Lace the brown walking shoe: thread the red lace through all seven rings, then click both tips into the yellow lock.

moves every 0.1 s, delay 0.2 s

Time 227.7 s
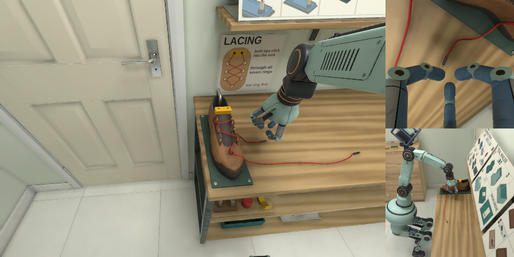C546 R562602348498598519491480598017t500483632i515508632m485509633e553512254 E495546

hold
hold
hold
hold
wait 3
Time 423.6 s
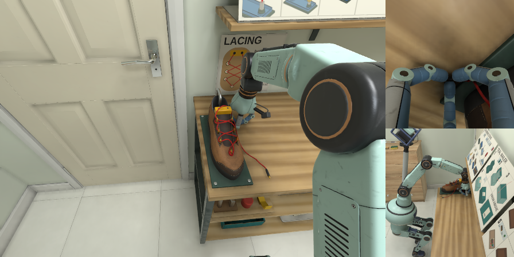C546 R545622374496600504402497479008t500489633i511506633m489506633e551532289 E495546

Rt500506499i495498499
Rt500506499i494498499
Rt500506499
Rt500507499i494497499
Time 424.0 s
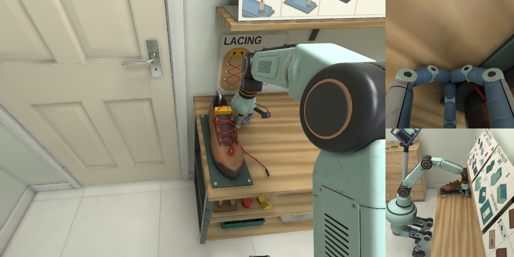C546 R545622374496600504402497479004t500492634i507504633m488507633e551532289 E495546

Ri493496498
Rt500504497i496497497
R499502500t500506495i493495494m506496497
Rt500508493i491494492m508495495
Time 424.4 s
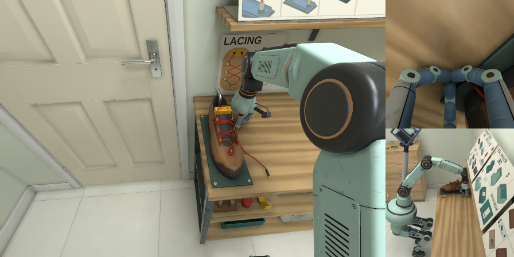C546 R545621374496600504402497479003t500495636i507505636m487508633e551532289 E495546

R499501500t500508494
hold
hold
R501497500
R503494500
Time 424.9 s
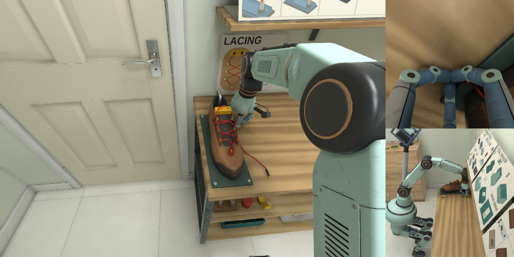C546 R545622374496600504402497479003t500495635i507505635m487507633e551532288 E495546

R504492500
R503492500
R502495500
hold
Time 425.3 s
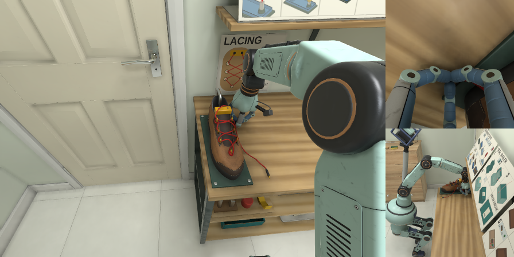C546 R546619374496600504402497479003t500495635i507505635m487507633e551531288 E495546

hold
hold
R502496496503502500500
R505493490506505500500
R508489484508507500500
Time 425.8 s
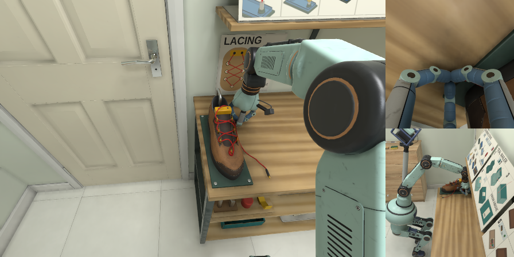C546 R547618374496600504402497479003t500495635i507505635m487507633e551531288 E495546

R509487483509508500500
R508482483509508501500
R507477485508508501500
R506472489505507501500
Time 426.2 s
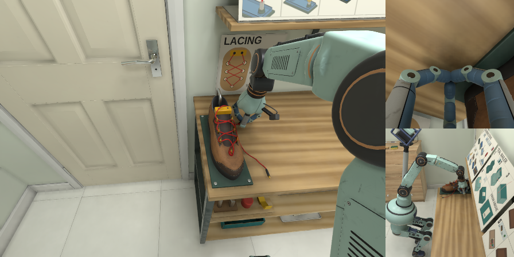C546 R550614369497599515401499488003t500495635i507505635m487507633e552522277 E495546

R504468493503506501500
R503466495502506501500
R503466495501506502500
R503466495502506502500
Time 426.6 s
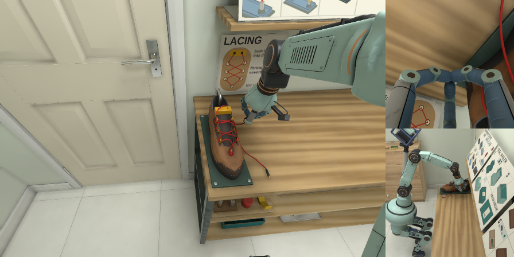C546 R552602364497597524400497499003t500495635i507505635m487507633e553516265 E495546

R504466495502506502500
R506468493501508502500
R510473492500511503500
R516483491499514504500
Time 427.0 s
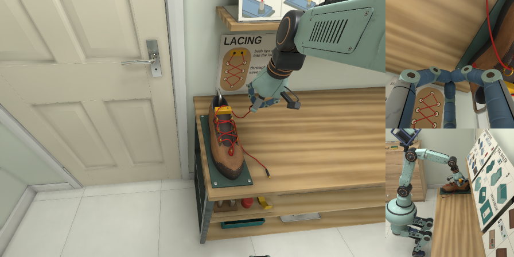C546 R554587362497596528400494508003t500495635i507505635m487507633e553513258 E495546

R520493490498516504500
R518499491497514504500
R514501493498511503500
R508501496
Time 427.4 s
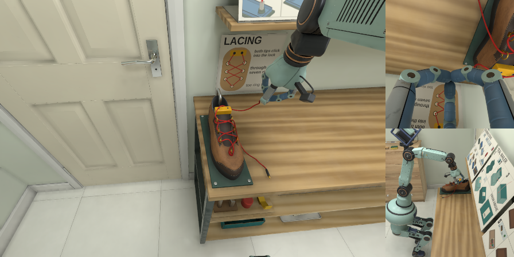C546 R560579358497596527405489528003t500495635i507505635m487507633e553512254 E495546

R502500499499502500500
hold
hold
hold
